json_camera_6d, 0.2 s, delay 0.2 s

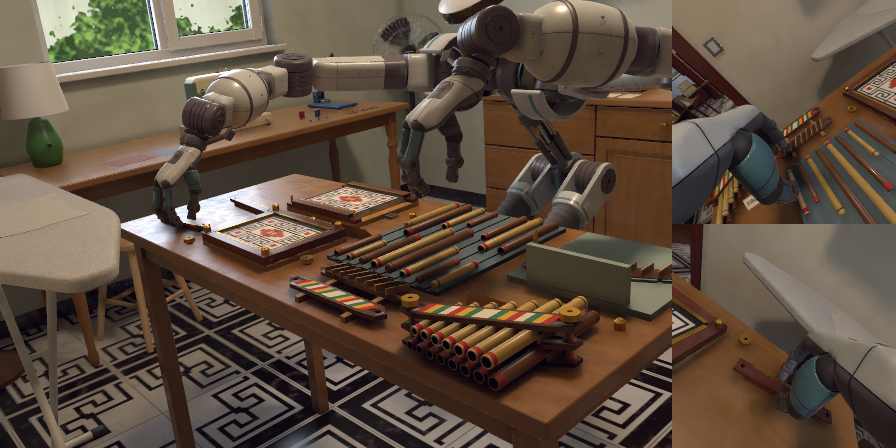R -366 -15 1586, 10 95 31, -71 28 -64, 20, tips 21 37 153, 30 77 155, 5 79 154. L 168 -80 1124, 10 95 31, 82 -25 51, 58, tips 22 -19 153, 30 -97 155, 6 -97 155. Base. Camera 1265, -10 -95 -31
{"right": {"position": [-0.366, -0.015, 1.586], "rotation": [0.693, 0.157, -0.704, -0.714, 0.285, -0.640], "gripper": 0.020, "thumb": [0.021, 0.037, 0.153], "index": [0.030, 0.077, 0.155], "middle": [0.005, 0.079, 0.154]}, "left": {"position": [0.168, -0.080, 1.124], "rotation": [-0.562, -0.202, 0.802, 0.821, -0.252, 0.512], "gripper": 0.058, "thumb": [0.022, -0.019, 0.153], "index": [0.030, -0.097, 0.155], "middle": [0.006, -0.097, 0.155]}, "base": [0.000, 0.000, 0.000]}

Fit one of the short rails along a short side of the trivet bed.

{"right": {"position": [-0.333, -0.068, 1.583], "rotation": [0.804, 0.108, -0.585, -0.586, 0.306, -0.750], "gripper": 0.005, "thumb": [0.022, 0.051, 0.149], "index": [0.030, 0.069, 0.152], "middle": [0.006, 0.074, 0.152]}, "left": {"position": [0.168, -0.080, 1.124], "rotation": [-0.562, -0.202, 0.802, 0.821, -0.252, 0.512], "gripper": 0.058, "thumb": [0.021, -0.019, 0.153], "index": [0.030, -0.097, 0.155], "middle": [0.006, -0.097, 0.155]}, "base": [0.000, 0.000, 0.000]}
